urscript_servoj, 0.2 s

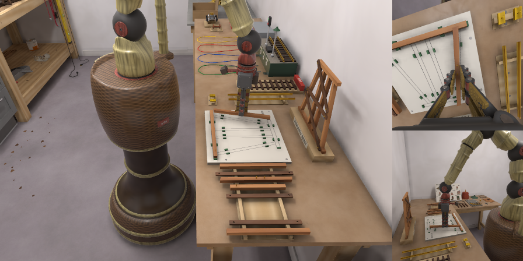R joints -28 10 38 104 -1 27 -8, 447 217 62, 1 0 -100, -58 81 -1, 12. Torso joints 259. Camera 1008 -526 690, -58 52 -63, 67 74 -1
servoj([-0.4817, 0.1733, 0.6692, 1.8144, -0.0089, 0.4723, -0.1337])
rq_move(232)
set_torso([0.259])

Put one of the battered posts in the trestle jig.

servoj([-0.4819, 0.1757, 0.6753, 1.8151, -0.0034, 0.4566, -0.1208])
rq_move(255)
